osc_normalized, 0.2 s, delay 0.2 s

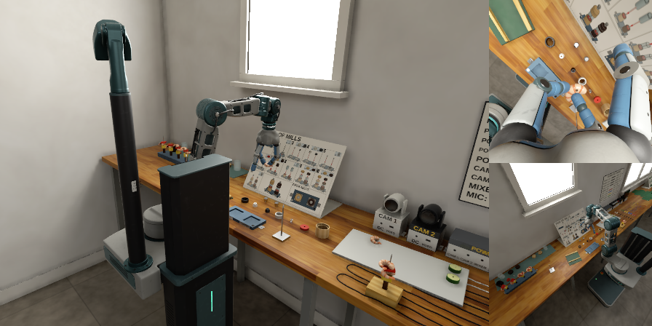R 3 -514 1100, 5 -3 -100, -99 -12 -4, 11, tips 0 -15 157, 102 0 154, 0 15 157, -102 0 153. Base. Camera -864 516 1558, 66 -68 -33, -71 -70 2

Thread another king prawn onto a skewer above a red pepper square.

[0.000, 0.000, 0.000, 0.000, 0.000, 0.000, 1.00, 0.000, 0.000, 0.000, 0.000, 0.000, 0.000, 0.000, 0.000, 0.000, 0.000, 0.000, 0.000, 0.308, 0.000, 0.002]
